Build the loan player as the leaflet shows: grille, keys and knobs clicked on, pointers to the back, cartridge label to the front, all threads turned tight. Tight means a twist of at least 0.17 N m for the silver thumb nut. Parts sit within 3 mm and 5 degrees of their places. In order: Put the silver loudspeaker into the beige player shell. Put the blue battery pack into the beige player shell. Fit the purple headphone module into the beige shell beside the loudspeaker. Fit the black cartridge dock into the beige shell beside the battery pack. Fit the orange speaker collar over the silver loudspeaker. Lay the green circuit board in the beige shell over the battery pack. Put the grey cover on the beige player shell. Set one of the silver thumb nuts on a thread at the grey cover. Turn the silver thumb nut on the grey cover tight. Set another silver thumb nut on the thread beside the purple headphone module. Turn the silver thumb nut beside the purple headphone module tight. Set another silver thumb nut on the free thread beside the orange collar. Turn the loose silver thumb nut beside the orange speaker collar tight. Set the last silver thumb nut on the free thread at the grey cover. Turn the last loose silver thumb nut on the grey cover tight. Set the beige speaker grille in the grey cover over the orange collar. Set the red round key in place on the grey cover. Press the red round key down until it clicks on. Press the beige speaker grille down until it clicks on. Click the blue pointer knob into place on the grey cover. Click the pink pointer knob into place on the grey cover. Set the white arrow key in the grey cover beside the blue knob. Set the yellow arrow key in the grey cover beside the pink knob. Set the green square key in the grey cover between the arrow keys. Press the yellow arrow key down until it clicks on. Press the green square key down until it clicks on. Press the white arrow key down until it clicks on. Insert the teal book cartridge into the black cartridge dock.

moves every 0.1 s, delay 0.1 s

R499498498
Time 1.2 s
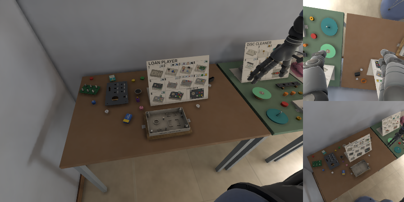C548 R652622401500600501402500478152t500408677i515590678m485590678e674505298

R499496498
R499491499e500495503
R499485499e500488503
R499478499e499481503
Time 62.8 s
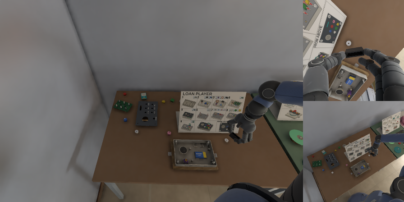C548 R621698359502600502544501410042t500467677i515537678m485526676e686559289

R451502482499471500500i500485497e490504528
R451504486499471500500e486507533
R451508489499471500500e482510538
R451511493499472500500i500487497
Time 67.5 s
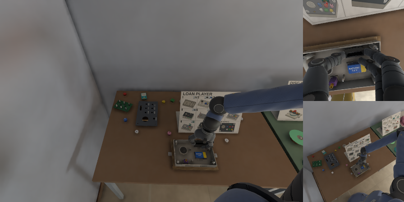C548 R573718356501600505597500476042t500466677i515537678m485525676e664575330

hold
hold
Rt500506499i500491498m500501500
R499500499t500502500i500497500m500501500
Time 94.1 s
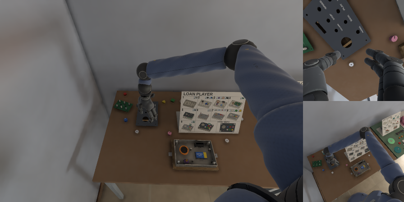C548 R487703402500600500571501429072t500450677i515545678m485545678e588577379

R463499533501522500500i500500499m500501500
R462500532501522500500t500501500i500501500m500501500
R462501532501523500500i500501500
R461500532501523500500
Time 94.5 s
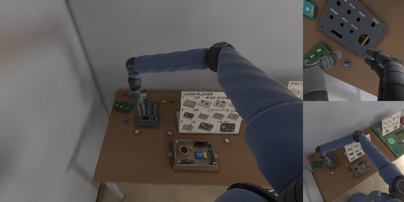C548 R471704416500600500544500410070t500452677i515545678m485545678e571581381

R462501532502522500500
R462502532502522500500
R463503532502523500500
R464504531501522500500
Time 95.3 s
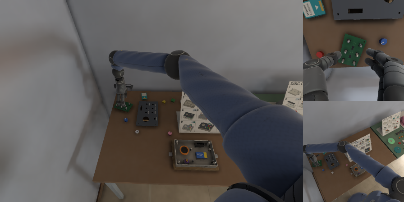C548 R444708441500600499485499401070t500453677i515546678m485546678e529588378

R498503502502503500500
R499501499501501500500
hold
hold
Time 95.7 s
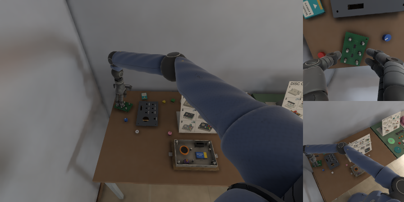C548 R443709442500600501481500402070t500453677i515546678m485546678e524589377

R499501499
R499505499
R499507498
R499508498
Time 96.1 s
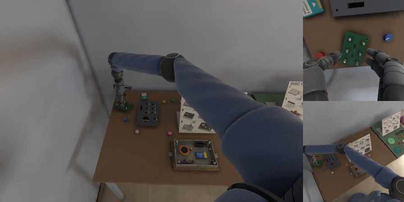C548 R442711442500600501481501402070t500453677i515546678m485546678e524590376

R500511498
R500514498
R500514498
R499511498
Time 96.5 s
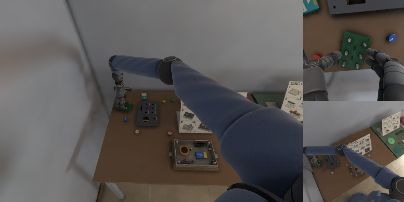C548 R442716442500600501481500402070t500453677i515546678m485546678e521593375

R500508498501499500500
R500505498
hold
R499499499
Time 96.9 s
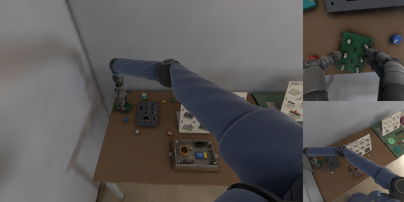C548 R442721442500600501482501402070t500453677i515546678m485546678e520596374

hold
hold
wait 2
R500498498
R500498497
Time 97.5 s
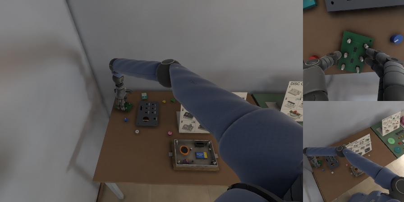C548 R442721442500600501482501402070t500453677i515546678m485546678e520596374

hold
R500499498
hold
hold
Rt500508500i500492500m500492500
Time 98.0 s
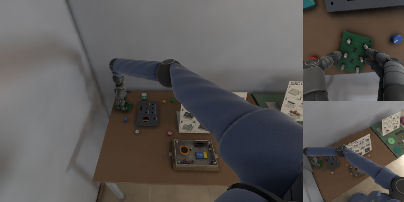C548 R442721442500600501482501402070t500453677i515546678m485546678e520596374

Rt500512500i500488500m500488500
Rt500512500i500488500m500488500
Rt500502500i500499500m500498500
Rt500506498i500499499m500495499
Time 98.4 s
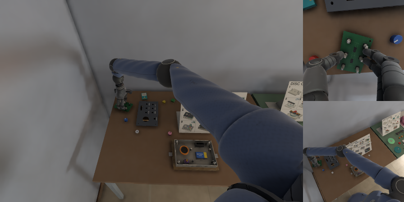C548 R442721442500600501482501402054t500461677i515536678m485538678e520596374

Rt500512496i500495498m500491497
Rt500515496i500492498m500488497
Rt500513497m500487497
R500497498t500513497i500495499m500483496
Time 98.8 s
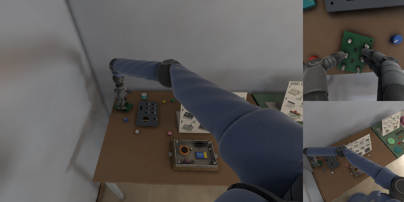C548 R442721442500600501482501402049t500464676i515531676m485540678e520596374

R500495498t500513497i500497500m500481496
R500492498t500514497
R499490498t500513498i500496500m500482497
R500488499
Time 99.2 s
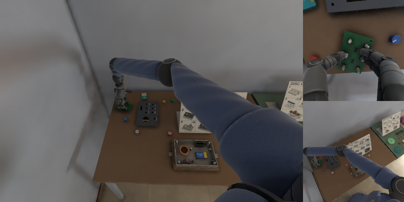C548 R442719441500600501482501402046t500465676i515527676m485540678e521595374

R500485499
R500486498
hold
hold
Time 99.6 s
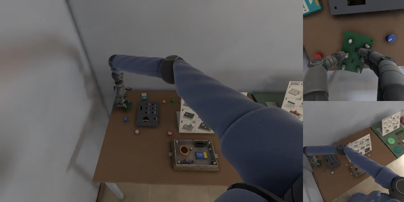C548 R442714442500600502482501402044t500466676i515524676m485541678e523592376

R499499498499500500500
hold
hold
hold
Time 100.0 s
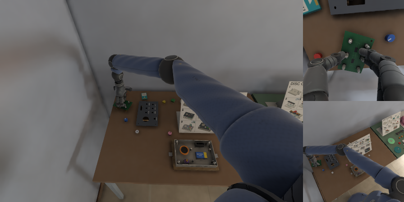C548 R442714441499600501482500402044t500466676i515524676m485541678e523592375

R502492497
R505486495
R514480488500499500500
R524477479500497500500e545488511
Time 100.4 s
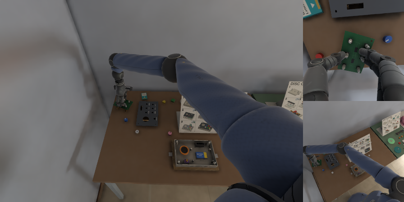C548 R444711440500600501482501402044t500466676i515524676m485541678e526591377

R537477472500497500500e557488512
R545480466499497500500e562482510
R549485461498496500500e563482506
R551487460498496500500e560475504
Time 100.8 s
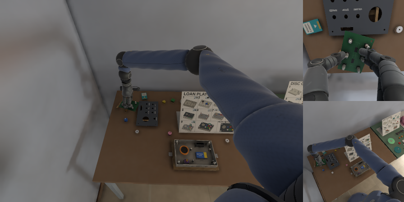C548 R457703430499600502486502401044t500466676i515524676m485541678e551585381

R552491459498496500500e559479500
R552492459498496500500e558486496
R552495458498496499500
R553495459498496499500
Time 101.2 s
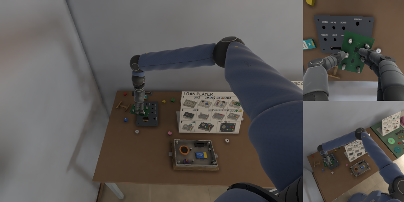C548 R479699414499600502492502400044t500466676i515524676m485541679e577576381

R553496459498496500500
R553497459498496500500
R552498459499496500500
R552499459499496499500e552496479
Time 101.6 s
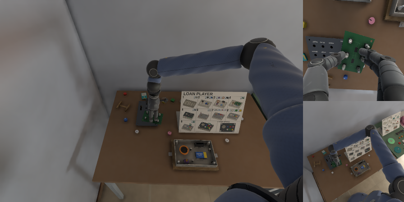C548 R501698398499600502498502400044t500466676i515524676m485541679e602574375

R552499458499496499500e553495476
R552499459498496500500e552496473
R552501459498496500500e552497470
R552502460499496500500
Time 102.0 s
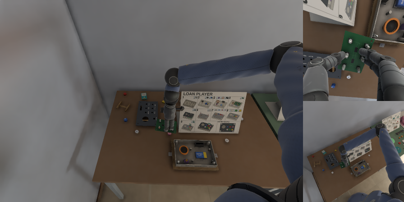C548 R526698379499600501504501400044t500466676i515524676m485541679e624573365

R552502460499496500500
R552503459499496499500
R552505459499496499500
R551506460499496500500e549495454
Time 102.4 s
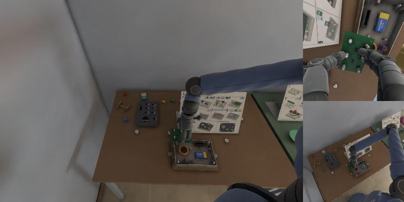C548 R548700363499600501510501401044t500466676i515524676m485541679e645572350

R550508461500497500500
R548511462500497500500
R540514468499497500500t500511497m500480496
R530516476499497500500
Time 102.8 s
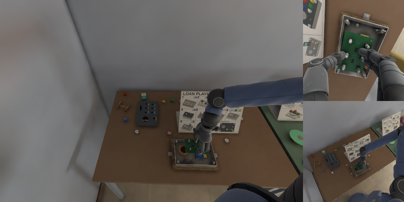C548 R569704347499600500515501401044t500466676i515524676m485541679e664571331

R517515485
R507511493
R502505497
R500501499
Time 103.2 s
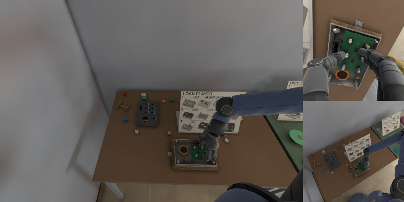C548 R575711342499600500517500401044t500466676i515524676m485541678e669572322

hold
hold
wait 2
R499498500
R498498500
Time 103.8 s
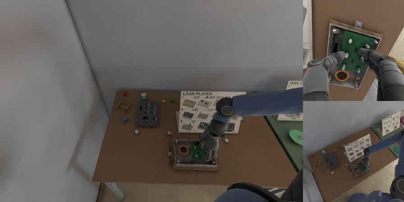C548 R576711342499600500517500401044t500466676i515524676m485541678e670572322

R498498500
hold
hold
hold
R499502499
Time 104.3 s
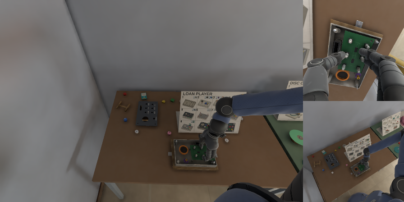C548 R575711343499600500517500401044t500466676i515524676m485541678e669572322

R499505499
R499506498
R500505498501499500500
R500504498
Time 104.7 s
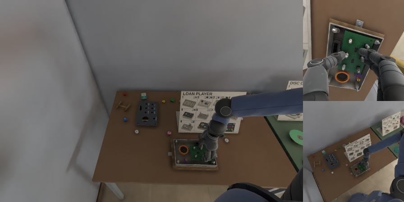C548 R575713343499600500517500401044t500466676i515524676m485541678e669573323

R499503499
R499503499
R499503499
hold
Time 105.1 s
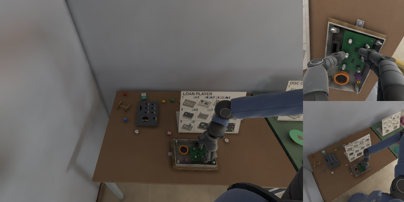C548 R575715343499600500518500402044t500466676i515524676m485541678e669574323

hold
hold
R499500499
hold
R499500499
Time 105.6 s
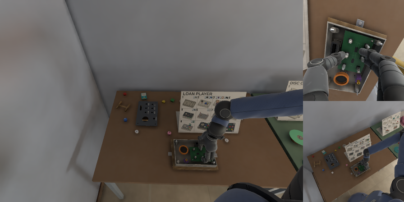C548 R575716343499600500518500402044t500466676i515524676m485541678e668574323

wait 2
Rt500508498m500485497
R499500499t500503499m500495499
Rt500499500i500501500m500501500
R499499499t500498500i500502500m500502500
R499497499t500497500i500504500m500503500
R499496499t500496500i500505500m500504500
R499494499t500494500i500513501m500505500
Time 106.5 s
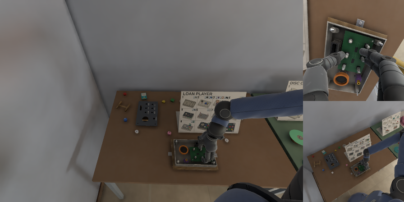C548 R575716343499600500518500402048t500464676i515525676m485543678e668575323

R499492499i500513502m500502500
R499489499m500498500
R499487499i500505501m500495500
R499481499
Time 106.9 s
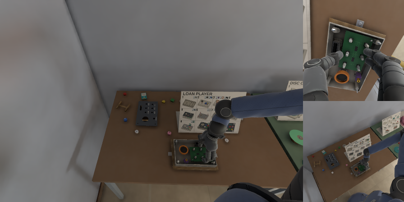C548 R575713343499600500518501402062t500458676i515539678m485547678e669574322

R499478499
R499484498i500501500
hold
hold
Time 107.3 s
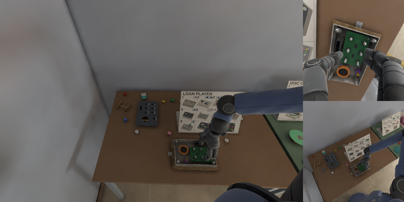C548 R575707343499600501518501402062t500457676i515541678m485543678e671571320

hold
hold
Rt500489500i500511500m500510500
Rt500486500m500511500
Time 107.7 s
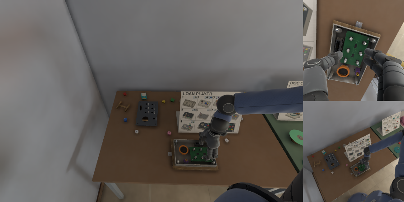C548 R575706342499600500518501402062t500457676i515541678m485542678e671571321

Rt500492501i500511500m500511500
Rt500497501i500511500m500511500
Rt500498502i500511500m500511500
Rt500497501i500510499m500511499
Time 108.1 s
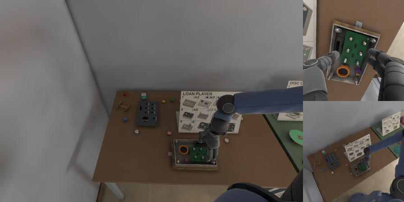C548 R575706342499600500518501402084t500446677i515553678m485553679e671571321

Rt500496501i500508500m500509500
Rt500496501i500506500m500506500
Rt500496501m500505501
Rt500496500i500504500m500505500
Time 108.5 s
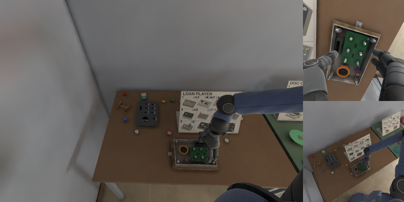C548 R575706342499600500518501402100t500443679i515564678m485566678e671571321

Rt500495500m500505500
Ri500503501m500505500
R499498500t500497501i500503501m500504500
R496494502500498500500t500497501i500503501m500504500
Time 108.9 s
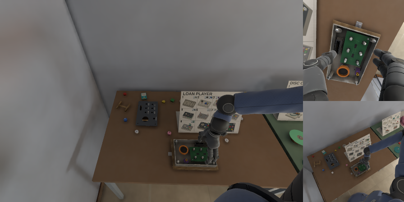C548 R575706342499600500518501402111t500437679i515569678m485572679e671571321

R491490506500496500500t500497501i500504500m500504500
R481489516500492500500t500496500i500505500m500504500
R470489526500487500500t500495500i500505500m500504500
R460491537500483499500t500495500i500504500m500504500e466501544
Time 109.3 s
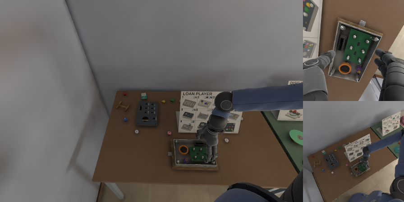C548 R573704345499600501522501402119t500433680i515573679m485577679e668571325

R453492544500480499500t500496500i500504500m500504500
R449494547500479500500t500496500i500504500m500504500
R450496545500479500500t500496499i500504499m500504499
R451496545501479500500t500496499i500504499m500505499e453500541
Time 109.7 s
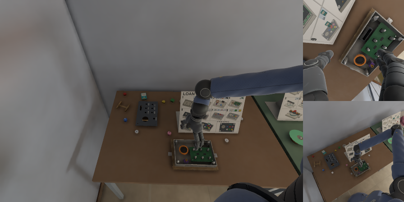C548 R553701364499600500550500413132t500427680i515580679m485583679e651572344

R451497546501479500500t500496500i500504500m500505499
R450498547501479500500t500497500i500503500m500504499
R450500546501479500500t500497500i500503500m500504499
R449501546501479500500t500496499i500504499m500504499
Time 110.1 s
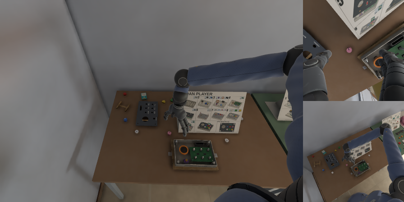C548 R533700383500600500574500433143t500422679i515585678m485589678e630572361

R450502546501479501500t500495499i500504499e447500527
R450504546502479501500t500495499i500504499m500504499e445499525
R452506545502479501500t500495499i500504499m500504499
R452510544502479500500t500494499i500504499
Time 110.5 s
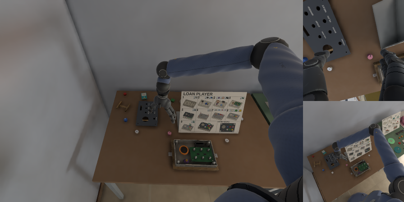C548 R514702400500600499590500456151t500417679i515589678m485593677e607572373

R455513542502480500500t500494498i500504499
R463516534501483500500t500494498i500504499
R474518524501487500500t500493498i500504499
R486516513502492501500t500494498
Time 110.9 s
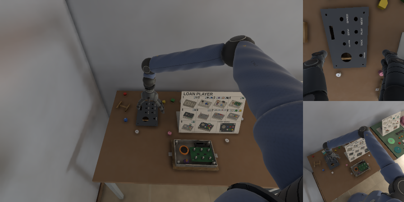C548 R495707419501600500599499485152t500410677i515594676m485597676e583575380

R495513505502495501500t500495498
R501507500
hold
hold
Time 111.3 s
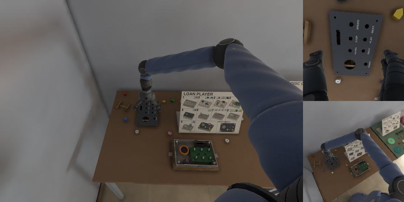C548 R490714424500600501600500497152t500402674i515597675m485597676e577577381

hold
hold
hold
R500499498
hold
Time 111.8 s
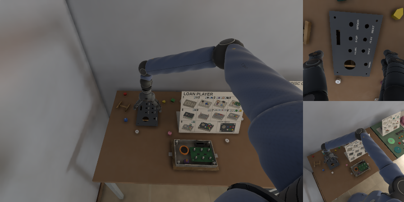C548 R490714424500600501600500496152t500401674i515597675m485597676e578578381

hold
hold
R500502499
R500505499
R500507499
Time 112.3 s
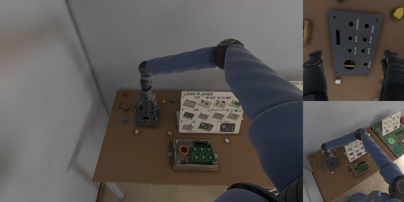C548 R490714424500600501600500496152t500401674i515597675m485597676e578578381

R499508499
R499511498
R500514498
R500514498
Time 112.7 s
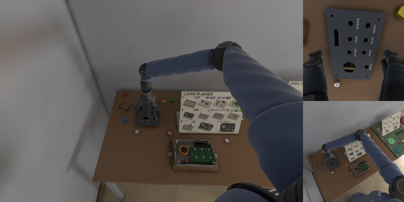C548 R490719424500600501600500496152t500401674i515597675m485597676e576581381

R499511499
R499507500
R500505499
R500502498
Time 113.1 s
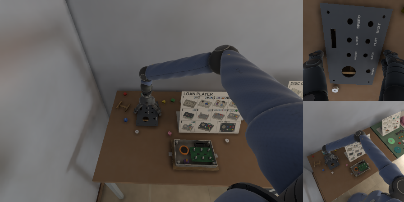C548 R490724424500600501600500496152t500401674i515597675m485597676e575584380

hold
R499499499
hold
Rt500511503i500489503m500490503
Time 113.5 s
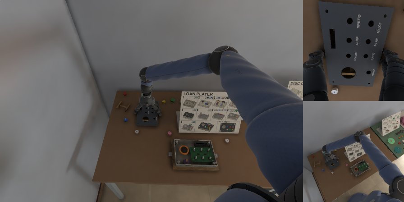C548 R490725424500600501600500496152t500401674i515597675m485597676e575584380

Ri500488503m500489503
Rt500509502m500491502
Rt500501501i500499501m500499501
Rt500509505i500494503m500494503
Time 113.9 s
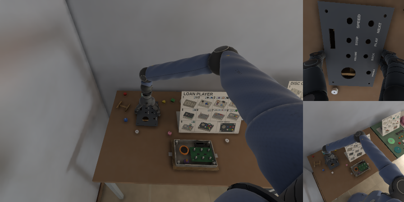C548 R490725424500600501600500496152t500409675i515589677m485589678e575585380

Rt500518507i500487505m500487505
R500498499t500524507i500481505m500482505
R500497499i500482505
R500495499
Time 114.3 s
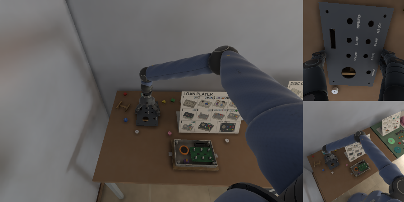C548 R490725424500600501600500496152t500410677i515588678m485588679e575584380

R499492499
R499489499
R499486498
R499483499
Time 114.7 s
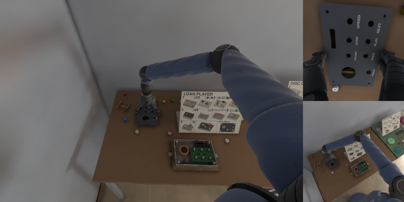C548 R490722424500600501600500496152t500410677i515588678m485588678e576583380

R499487499
R499494499
hold
hold
